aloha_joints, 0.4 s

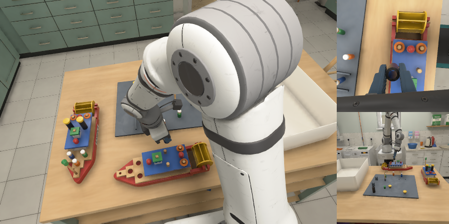R joints -28 18 127 -25 43 128, 427 121 169, 5 -29 -95, -99 -16 -1, 21. Torso joints 568. Base. Camera 49 156 796, 60 -8 -79, -18 -98 -5
[-0.482, 0.316, 2.223, -0.433, 0.742, 2.240, 0.19, 0.568, 0.000, 0.000, 0.000]

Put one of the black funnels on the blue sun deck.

[-0.580, 0.310, 2.352, -0.399, 0.691, 2.474, 0.00, 0.568, 0.000, 0.000, 0.000]
